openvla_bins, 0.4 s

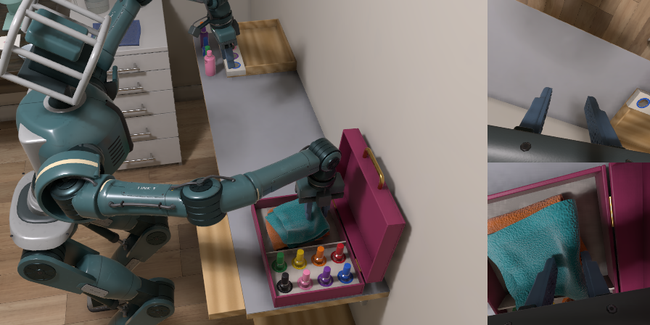R 186 130 1342, 1 71 70, 99 -13 12, 32. L -45 -302 1533, 14 69 71, -32 -65 69, 44. Base. Camera 1910, -1 -71 -70

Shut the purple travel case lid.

127 117 117 128 128 128 74 128 128 128 128 128 128 102 128 128 128
